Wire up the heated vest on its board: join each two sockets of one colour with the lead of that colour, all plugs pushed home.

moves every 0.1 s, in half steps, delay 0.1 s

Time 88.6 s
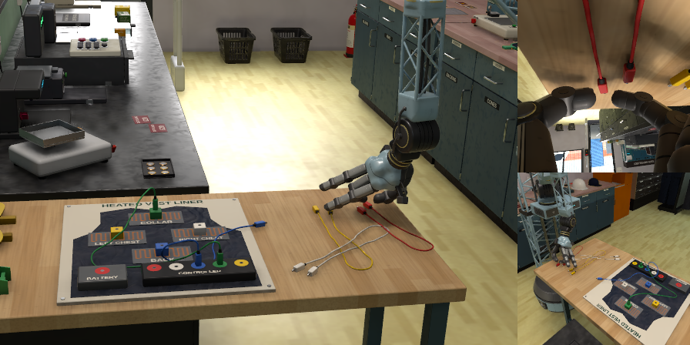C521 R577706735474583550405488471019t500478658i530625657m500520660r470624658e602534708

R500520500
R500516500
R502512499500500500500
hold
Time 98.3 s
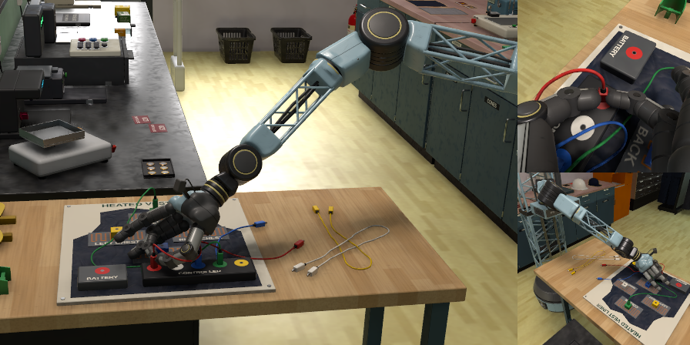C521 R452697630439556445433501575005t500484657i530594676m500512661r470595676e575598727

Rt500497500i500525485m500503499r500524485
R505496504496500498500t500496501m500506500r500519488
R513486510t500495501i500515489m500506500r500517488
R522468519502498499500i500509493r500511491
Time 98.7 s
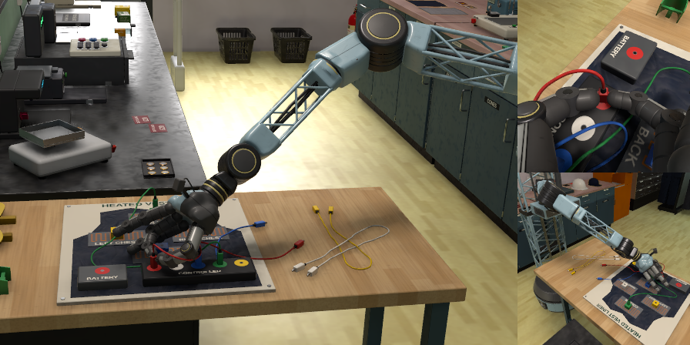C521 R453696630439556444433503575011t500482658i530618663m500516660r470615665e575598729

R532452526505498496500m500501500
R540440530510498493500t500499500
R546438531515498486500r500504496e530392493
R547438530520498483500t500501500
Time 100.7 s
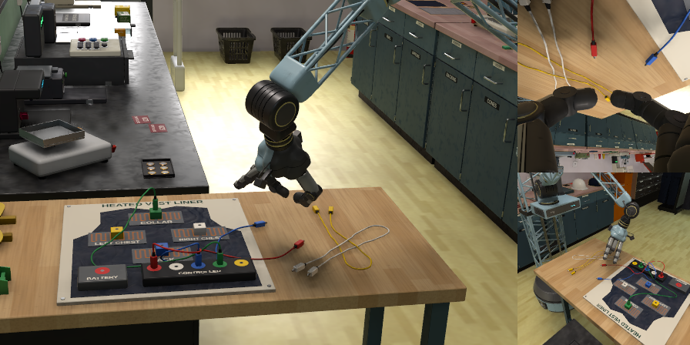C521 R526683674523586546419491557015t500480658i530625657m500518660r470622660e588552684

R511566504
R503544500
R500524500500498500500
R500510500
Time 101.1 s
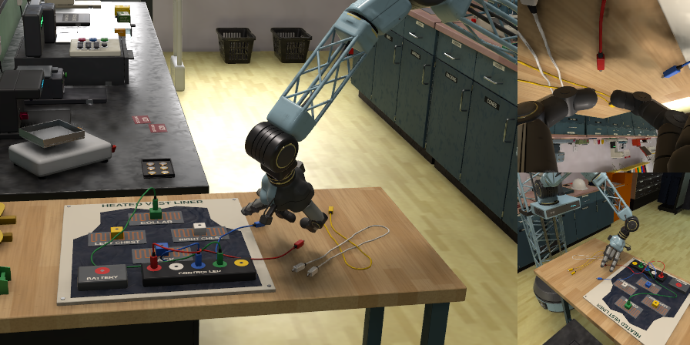C521 R528696675525583550418491557015t500480658i530625657m500518660r470622660e584559681

hold
hold
R500510500
R500520500
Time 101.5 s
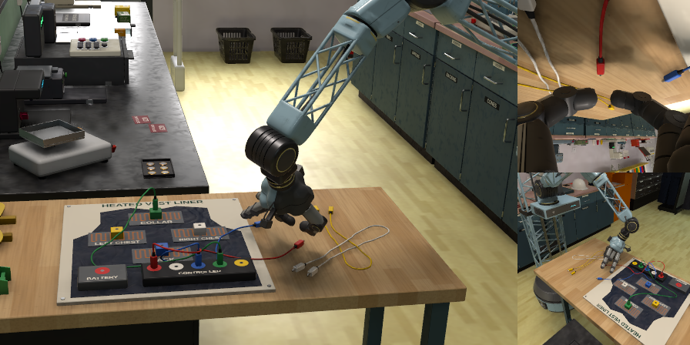C521 R528697675525583550418491556015t500480658i530625657m500518660r470622660e583559680

R500526500500498500500
R502526499e490518500
R502526499500498500500e490518500
R500526500e492518499
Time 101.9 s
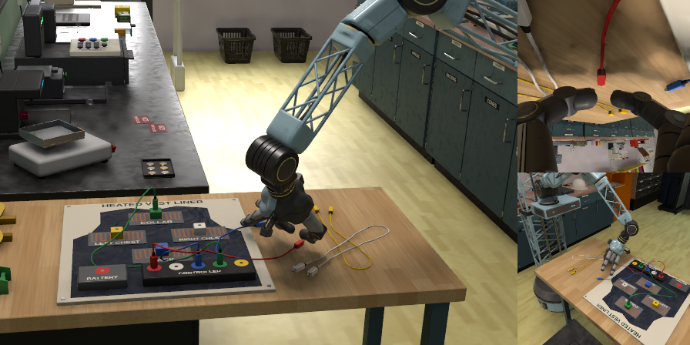C521 R528703675525583551417491555015t500480658i530625657m500518660r470622660e581563680

R500526500e492518499
R502526499
R500522500
R500520500i500500499
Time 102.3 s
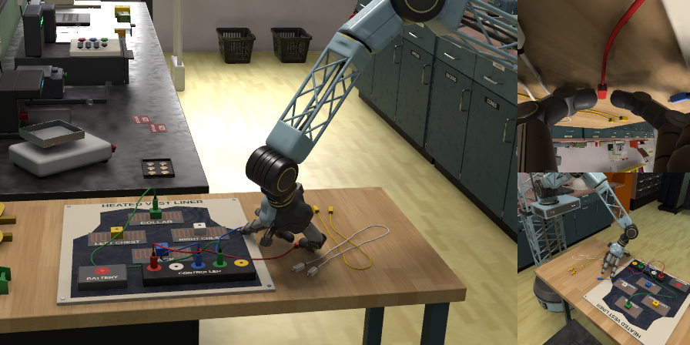C521 R528707675523583551417489555015t500480658i530627655m500518660r470622660e580566679

Ri500499500
R498512501498498494500i500497503
R498510501i500498502
Rt500499501i500495505
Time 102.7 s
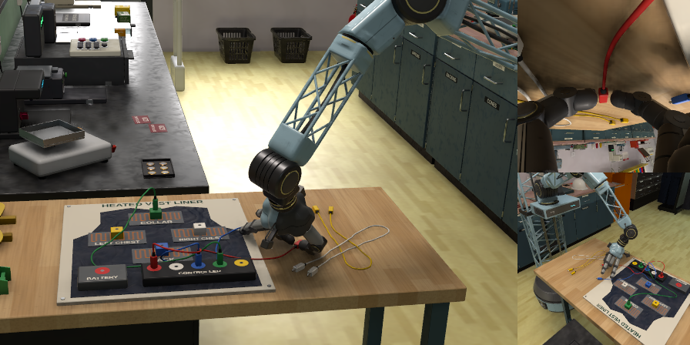C521 R529708675522583552417488555015t500481657i530628654m500518660r470622660e580566678

Rt500500501i500496504m500498500r500503497
Rt500504501m500495500
Ri500497503m500495500
Rm500495500
Rt500500499m500497498
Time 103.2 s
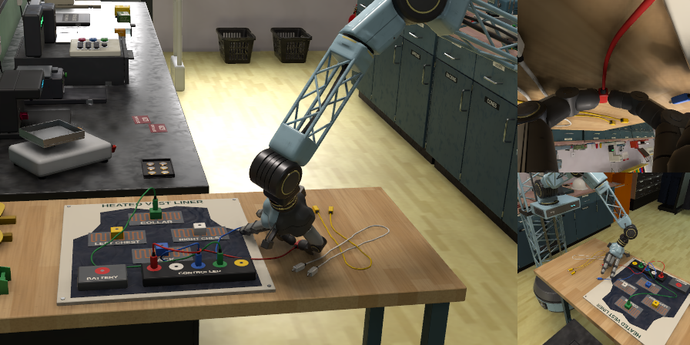C521 R529708675522583551417488555008t500483657i530628654m500515661r470621660e580566678

Rt500504497i500494506m500489493r500501499
Rt500509494i500493507m500482488r500497502
Rt500511494i500492508m500480488r500493505
Rt500512494i500490509r500493505
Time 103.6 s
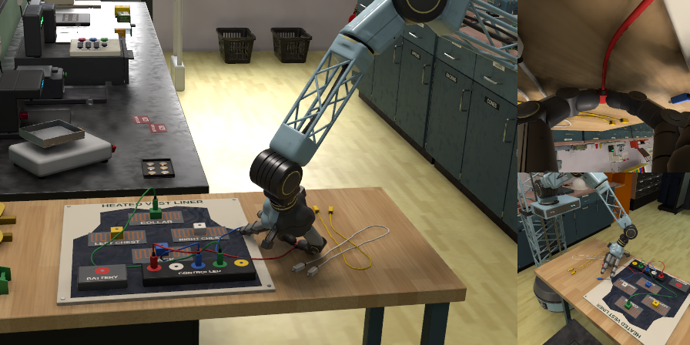C521 R528708675521583552417487555006t500483656i530627655m500512659r470614666e580566678

R498502501r500496503
R500496503i500490509r500499501
R501490502i500490509
R503486500i500490509r500501499
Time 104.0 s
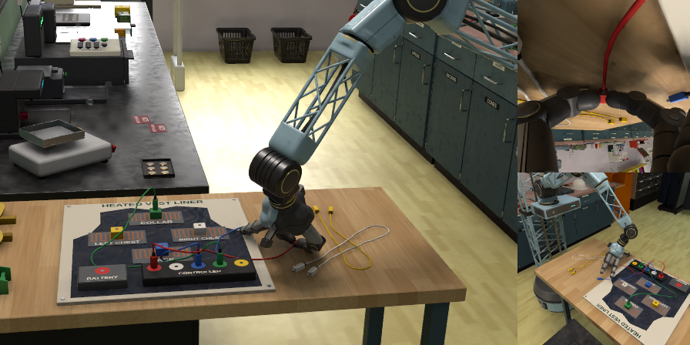C521 R528707675522583552417488554005t500484657i530623659m500512659r470608670e581565678

R503482500i500490508
R501480502i500490508
R500476500i500491507r500497502
R500476500t500510494m500483490r500495503
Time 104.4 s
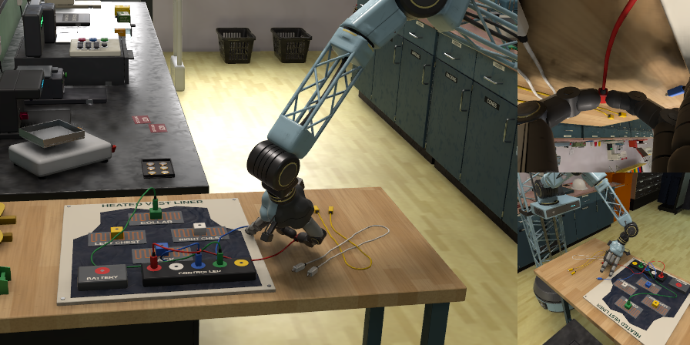C521 R528703675524583551417491554005t500484657i530611669m500512659r470608670e582563679

Rt500507496i500496502m500488494
R500496500t500505498m500492497
Rr500498501
Ri500504497m500492496r500498501
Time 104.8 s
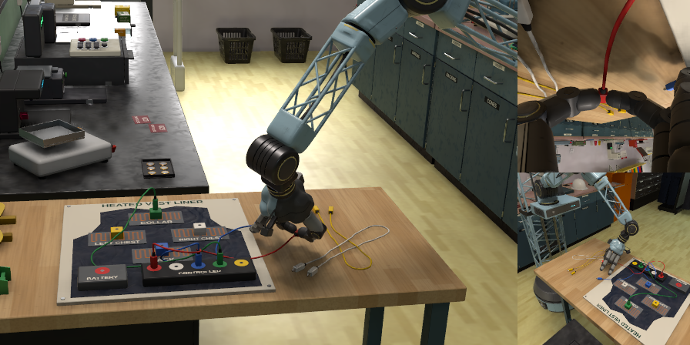C521 R528701675524583551417491554006t500484657i530601674m500513660r470603673e582562680

Ri500506496
R500492500
R500480500
R493460498498502504500t500505497r500498501e511476512
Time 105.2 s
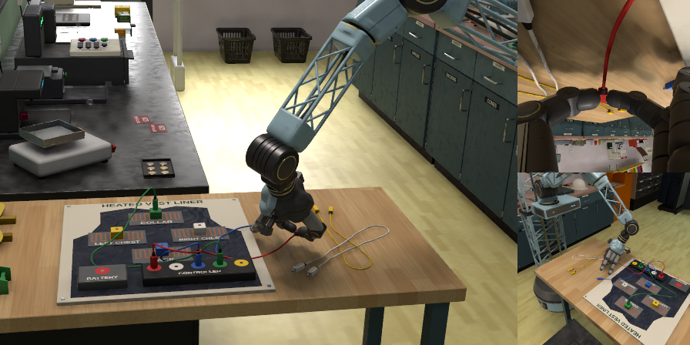C521 R528699675524582551417491554006t500484657i530602674m500513660r470602674e583560680

R484446492495502506500e516466518
R460440483488504514500
R438442471481508522500
R417448463476510528500
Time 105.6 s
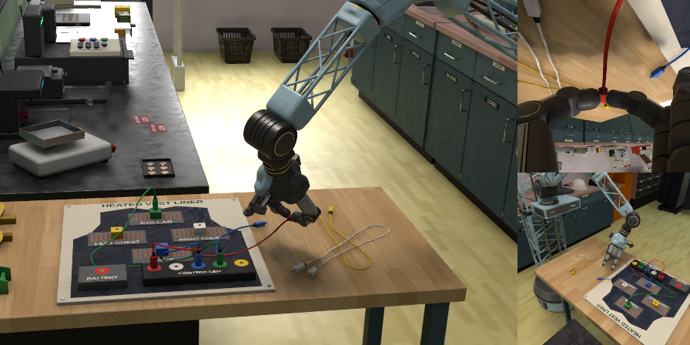C521 R520687671517589543420487558006t500484657i530602674m500513660r470600674e587553683

R406456458472512533500t500506497m500490495r500499500
R398464454470512537500t500507496m500488493e508486527
R397472453469512538500t500508495m500486492r500499500e503494528
R397480453469512538500t500510495m500484491r500497501e501498522
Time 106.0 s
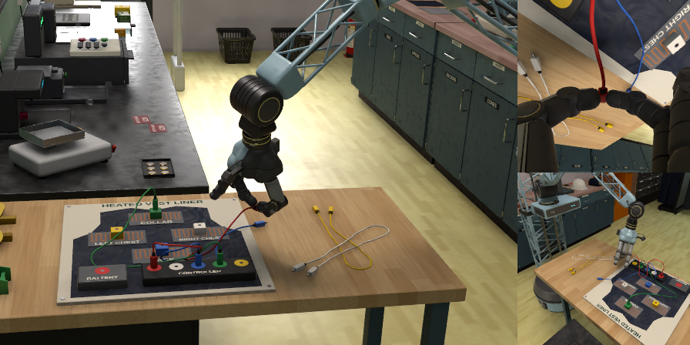C521 R499679660497597523429482568006t500484657i530602674m500513660r470599675e588550688

R396484451469512538500t500511494m500483490e499502516
R396488451467514540500t500512492m500481488r500497501e495508514
R397492453467514540500r500498501e491514512
R396494451468512541500t500513492m500480488e488518504
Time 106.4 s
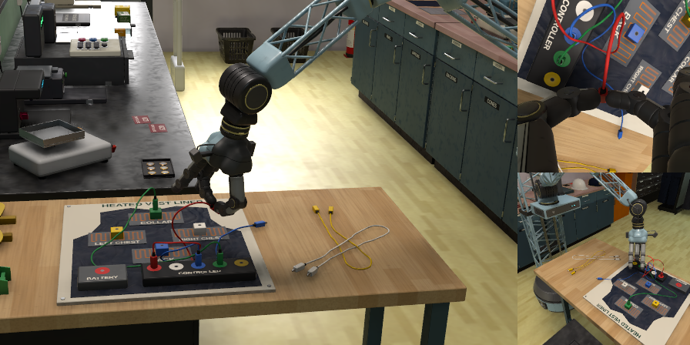C521 R476676649472596502442481579005t500484657i530602674m500512660r470595676e587553690

R394496449468512541500e486524495
R394500449468512541500e482532486
R396506451468512541500e479540476
R397510450468512541500e477548460
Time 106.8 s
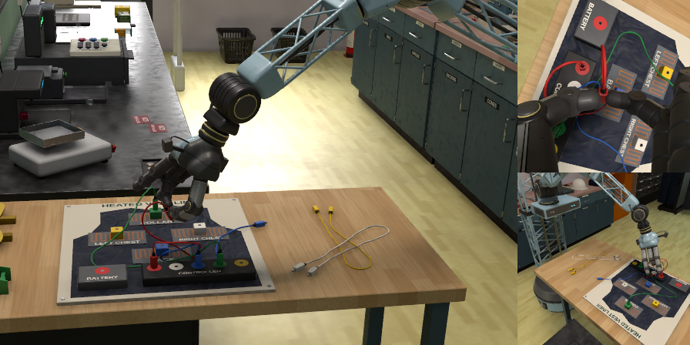C521 R453675638446583486454485587005t500484657i530602674m500512660r470595676e582560687

R397514450468514541500e477558442
R406520451470512537500e477566427
R418528457475510534500
R437532470480508527500
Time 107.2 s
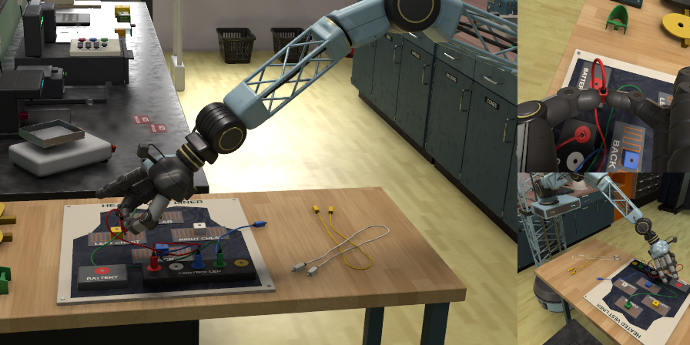C521 R432678628426563476465494593005t500484657i530602674m500512660r470595676e577574675

R458538477486506521500
R477534490
R491526494
R499514498500500503500t500512493m500482490r500499500
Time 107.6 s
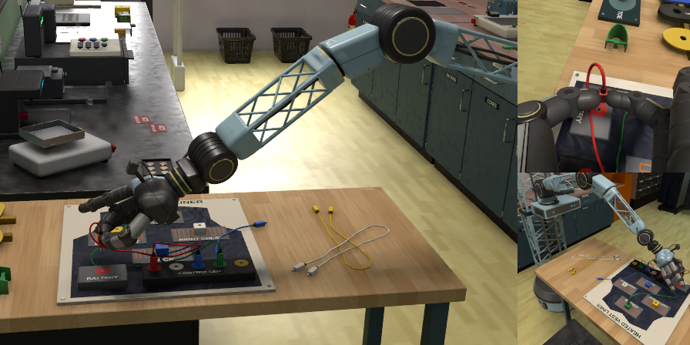C521 R426684625421555474467497594005t500484657i530602674m500512660r470595676e575584669

Rt500509496i500505497m500487494r500498501
Rt500506497m500491496r500498501
Rr500499500
Rt500506497m500489494
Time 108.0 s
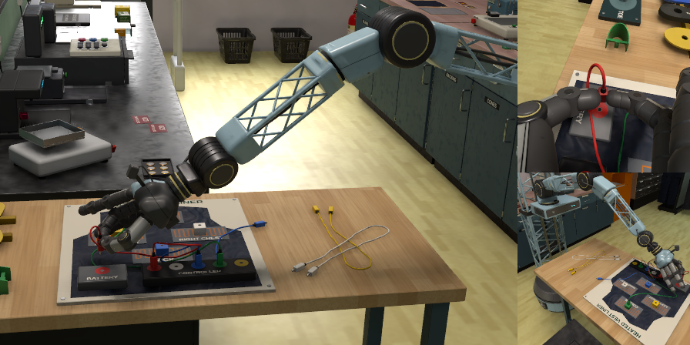C521 R426685625420554474467497594006t500484657i530605672m500513660r470593677e575585668

R500508500r500501499
R502516499
R503524498500500497500
R503526498
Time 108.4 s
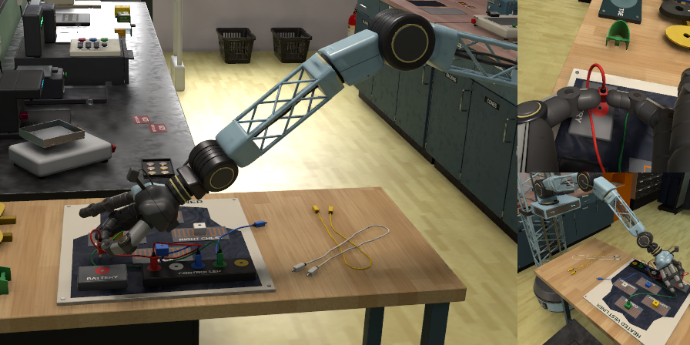C521 R426688624421555474467497594006t500484658i530606672m500513660r470594676e575587668

R503524500
R502524499
R500516500
R500512500
